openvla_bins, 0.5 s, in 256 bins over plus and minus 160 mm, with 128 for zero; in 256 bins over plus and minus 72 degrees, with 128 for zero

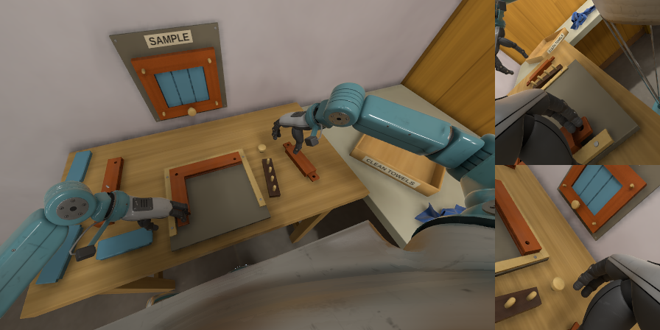R 124 -72 574, 0 57 82, -64 -63 44, 68, tips 15 5 124, 21 88 126, 4 88 125. L -222 161 500, 2 58 82, -93 31 -20, 62, tips 15 -9 125, 21 -85 126, 7 -85 125. Base. Camera 1403, 0 -57 -82

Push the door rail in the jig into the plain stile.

140 130 133 128 112 105 189 128 128 128 128 128 128 128 128 128 135 136 108 128 128 128 204 128 130 128 128 126 128 126 123 128 128 128 128
